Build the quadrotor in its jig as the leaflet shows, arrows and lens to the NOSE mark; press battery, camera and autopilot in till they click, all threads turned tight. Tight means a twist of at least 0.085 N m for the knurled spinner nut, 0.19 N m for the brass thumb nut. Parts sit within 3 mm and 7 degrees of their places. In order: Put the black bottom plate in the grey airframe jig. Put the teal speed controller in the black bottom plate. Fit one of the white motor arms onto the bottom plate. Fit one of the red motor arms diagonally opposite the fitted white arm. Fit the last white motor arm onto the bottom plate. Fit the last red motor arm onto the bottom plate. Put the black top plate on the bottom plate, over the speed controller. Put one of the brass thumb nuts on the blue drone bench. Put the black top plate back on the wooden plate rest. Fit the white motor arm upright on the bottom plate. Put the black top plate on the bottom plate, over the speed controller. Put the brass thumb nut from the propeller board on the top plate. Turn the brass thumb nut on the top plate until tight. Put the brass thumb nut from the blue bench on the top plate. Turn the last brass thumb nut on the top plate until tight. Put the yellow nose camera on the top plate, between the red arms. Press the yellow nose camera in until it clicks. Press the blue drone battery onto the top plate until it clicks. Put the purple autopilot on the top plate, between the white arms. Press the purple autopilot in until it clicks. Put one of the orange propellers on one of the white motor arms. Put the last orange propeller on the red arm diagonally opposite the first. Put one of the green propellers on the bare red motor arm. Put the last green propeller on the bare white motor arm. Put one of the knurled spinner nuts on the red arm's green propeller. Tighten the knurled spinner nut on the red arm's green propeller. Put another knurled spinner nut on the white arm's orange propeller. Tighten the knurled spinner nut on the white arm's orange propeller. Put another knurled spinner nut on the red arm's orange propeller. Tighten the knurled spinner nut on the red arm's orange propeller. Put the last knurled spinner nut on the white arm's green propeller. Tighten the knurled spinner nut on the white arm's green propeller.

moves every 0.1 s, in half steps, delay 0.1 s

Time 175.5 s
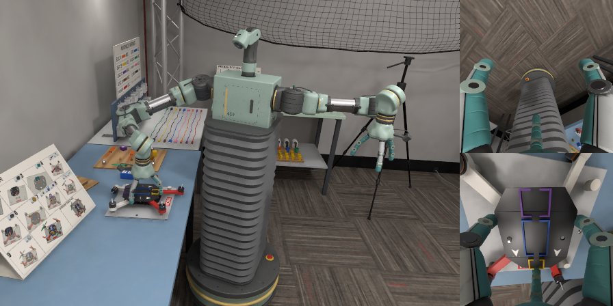C524 R422687559495599514544490589131t500425647i563536647m437537647e395623615 L648625537500600500480500402142t500582647i571459647m429459647e669590600

R500484504
R500484504
R500484504
R498486502
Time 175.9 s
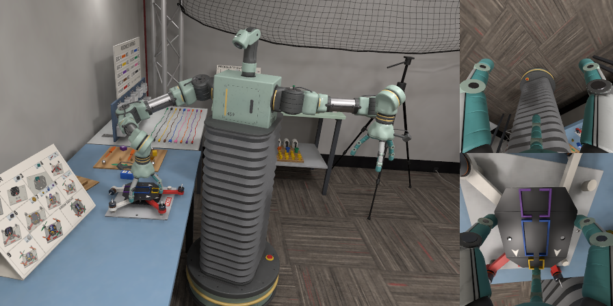C524 R422685559494599513544490589131t500425647i563536647m437537647e395622615 L648625537500600500480500402142t500582647i571459647m429459647e669590600

R498488502
hold
R500494502
hold
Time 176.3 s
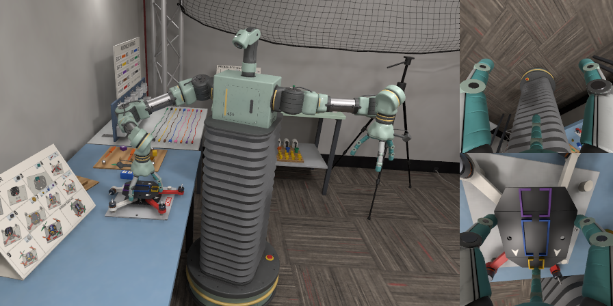C524 R422683559495599513544490589131t500425647i563536647m437536647e394621615 L648625537500600500480500402142t500582647i571459647m429459647e669590600

hold
hold
Rt500508502i491492502m509494502
hold
R500498500
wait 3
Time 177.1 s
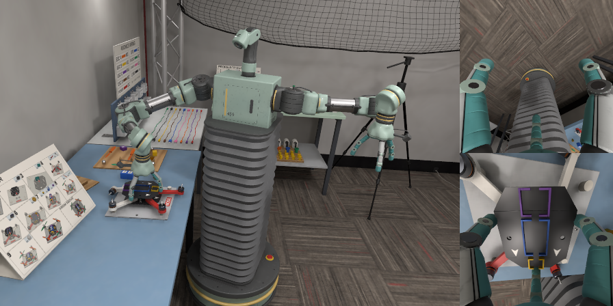C524 R422683559495599513544490589131t500425647i563535647m437536647e395621615 L648625537500600500480500402142t500582647i571459647m429459647e669590600

hold
R500484504
R496472504
R480460510498502500500
R460460516498506500500
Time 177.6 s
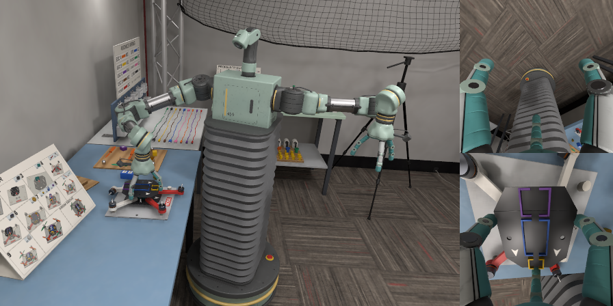C524 R421680559494599513544490589131t500425647i563535647m437536647e394619615 L648625537500600500480500402142t500582647i571459647m429459647e669590600

R428466527496510500500
R404476535494514500500
R384486543494518500500
R377494545492520500500
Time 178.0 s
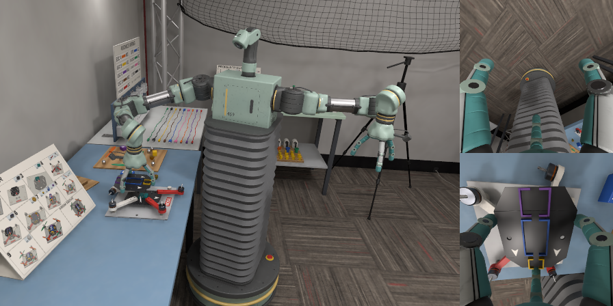C524 R411677563495599512548492587131t500425647i563535647m437536647e391616621 L648625537500600500480500402142t500582647i571459647m429459647e669590600

R375500545492520500500
R375504545492520500500
R375506545494520500500t500509502m508495502
R375508545494520500500
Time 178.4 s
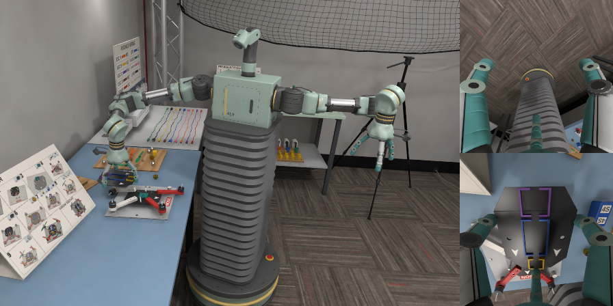C524 R392677569497600508557495582131t500425647i563535647m437536647e388613633 L648625537500600500480500402142t500582647i571459647m429459647e669590600

R375510547494520500500
R375512545492518500500
R375516545492518500500
R377518545492518500500
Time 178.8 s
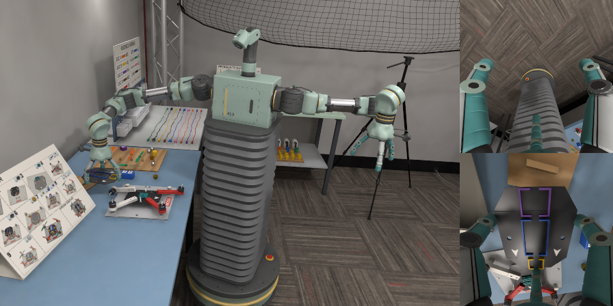C524 R373679576498600505566497575131t500425647i563535647m437536647e386611641 L648625537500600500480500402142t500582647i571459647m429459647e669590600

R377522545492520500500
R379526545494520500500
R382532543494520500500
R392538539494518500500
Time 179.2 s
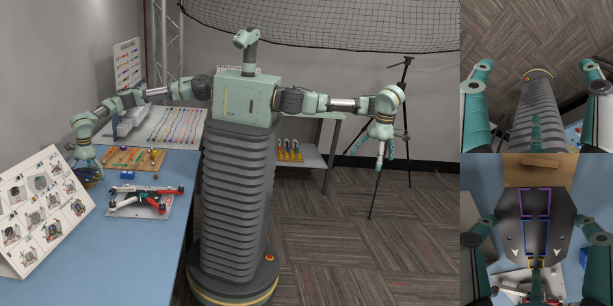C524 R351683583500600501574499567131t500425647i563535647m437536647e387611642 L648625537500600500480500402142t500582647i571459647m429459647e669590599

R416544531496514500500
R442546523
R470536514498504502500
R486522508
